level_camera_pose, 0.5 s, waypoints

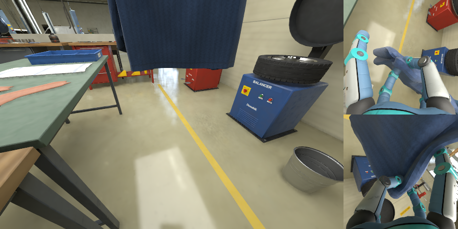R 105 -230 332, -1 71 71, -1 -71 71, 3, tips 0 -1 121, 76 0 122, 0 15 122, -75 0 122. L -102 -227 332, 0 71 70, 0 -70 71, 3, tips 0 14 123, 75 0 122, 0 -3 120, -83 0 119. Base. Head 0 34. Camera 192, 0 57 82, 100 0 0
R526443333499571571499429571003t500500500i500500500m500500500r500500500 L474443333500571570500430571003t500500500i500500500m500500500r500500500 B500500500 E500500

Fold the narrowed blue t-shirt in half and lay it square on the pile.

R526442332499570571499429570000t500520484i500500499m500468477r500500501 L474443332500571570500430571000t500477484m500527477r498500499 B497496536
